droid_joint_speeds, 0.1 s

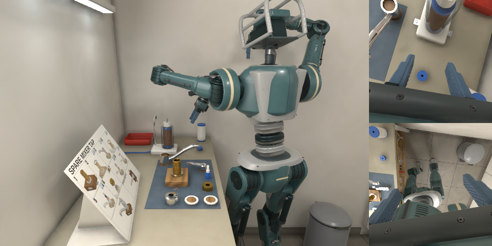R joints 158 33 -113 96 -34 103 -122, 320 -146 533, 0 0 -100, 0 -100 0, 110. L joints 103 43 -112 130 -100 102 -19, 357 236 194, 13 47 -87, 97 -26 1, 56. Torso joints 484. Base. Camera -826 674 570, 91 -30 -30, -32 -95 -2

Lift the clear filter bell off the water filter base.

[0.00, 0.00, 0.00, 0.00, 0.00, 0.00, 0.00, 0.00, 0.24, 0.75, 0.29, -0.15, 0.42, -0.14, -0.62, 0.49, 0.000, 0.000, 0.000, 0.00]
